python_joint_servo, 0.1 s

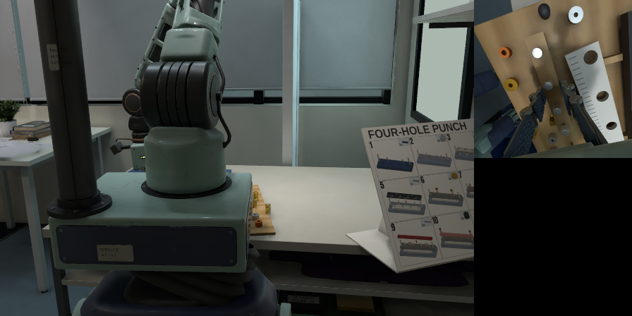R joints 7 43 38 125 -57 34 -21, 371 157 39, -1 -5 -100, 99 11 -2, 30. Torso joints 391. Base. Camera -647 -140 439, 97 8 -25, 8 -100 -2
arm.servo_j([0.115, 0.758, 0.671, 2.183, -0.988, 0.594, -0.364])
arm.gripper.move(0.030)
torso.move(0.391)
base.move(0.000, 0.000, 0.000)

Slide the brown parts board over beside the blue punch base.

arm.servo_j([0.093, 0.766, 0.676, 2.155, -0.964, 0.593, -0.326])
arm.gripper.move(0.000)
